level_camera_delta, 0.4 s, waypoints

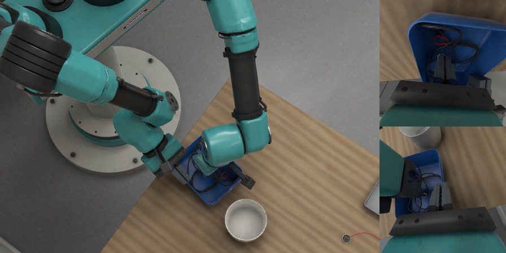R -108 1501 412, 55 66 -51, -74 9 -67, 2. L -36 1520 450, -14 99 7, -78 -7 -62, 2. Camera 2354, -6 94 34, 100 6 0

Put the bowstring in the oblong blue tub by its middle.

R500500500500500500498 L500500500500500500511
